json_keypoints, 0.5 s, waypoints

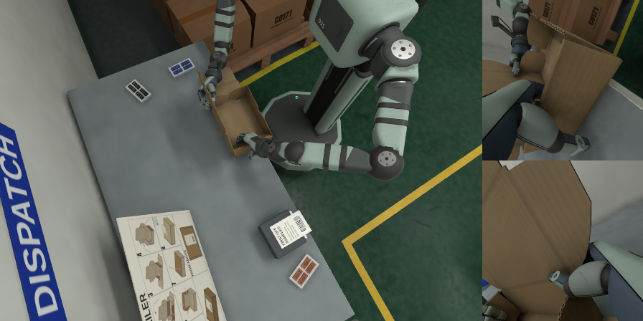R 537 -32 74, 5 100 -7, 100 -4 5, 0, tips 19 41 102, 20 50 105, 5 49 105, -10 47 102. L 491 168 27, 35 -2 -94, 2 100 -1, 60, tips 13 -7 106, 18 -77 106, 4 -81 106, -11 -76 102. Base. Camera 691 459 977, -16 -26 -95, -89 45 3
{"right": {"points": [531.9, -151.2, 82.7, 527.4, -31.3, 73.4, 547.3, -32.1, 74.4], "thumb": [18.9, 40.8, 102.3], "index": [20.2, 50.3, 104.9], "middle": [4.6, 48.5, 105.0], "ring": [-9.6, 47.0, 101.8]}, "left": {"points": [449.3, 170.5, 139.9, 491.8, 208.2, 26.9, 490.5, 128.6, 27.9], "thumb": [13.0, -7.0, 105.6], "index": [17.6, -77.3, 105.5], "middle": [3.6, -81.1, 105.8], "ring": [-10.6, -75.7, 101.8]}, "base": [0.0, 0.0, 0.000]}

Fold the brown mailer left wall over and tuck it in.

{"right": {"points": [530.0, -151.5, 74.7, 524.6, -31.6, 64.1, 544.6, -32.4, 64.7], "thumb": [18.4, 69.8, 82.3], "index": [16.2, 29.3, 94.9], "middle": [4.3, 36.3, 98.9], "ring": [-9.2, 40.2, 98.9]}, "left": {"points": [457.5, 169.0, 138.6, 495.6, 201.0, 24.2, 494.6, 133.1, 25.1], "thumb": [13.0, -11.9, 104.8], "index": [17.7, -70.2, 105.4], "middle": [3.6, -75.9, 105.1], "ring": [-10.6, -73.7, 101.8]}}
